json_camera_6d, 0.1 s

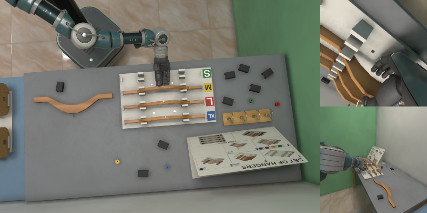R -5 -99 1286, 5 99 -10, 1 10 100, 57, tips 15 11 124, 21 82 125, 4 83 126, -13 83 122, -28 85 110. Base. Camera 2119, -1 -13 -99
{"arm": {"position": [-0.005, -0.099, 1.286], "rotation": [-0.999, 0.048, 0.005, 0.010, 0.096, 0.995], "gripper": 0.057, "thumb": [0.015, 0.011, 0.124], "index": [0.021, 0.082, 0.125], "middle": [0.004, 0.083, 0.126], "ring": [-0.013, 0.083, 0.122], "little": [-0.028, 0.085, 0.110]}, "base": [0.000, 0.000, 0.000]}

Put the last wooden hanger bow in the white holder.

{"arm": {"position": [-0.007, -0.117, 1.277], "rotation": [-0.999, 0.048, 0.005, 0.010, 0.096, 0.995], "gripper": 0.056, "thumb": [0.015, 0.011, 0.124], "index": [0.021, 0.083, 0.125], "middle": [0.004, 0.083, 0.126], "ring": [-0.013, 0.083, 0.122], "little": [-0.028, 0.086, 0.109]}, "base": [0.000, 0.000, 0.000]}
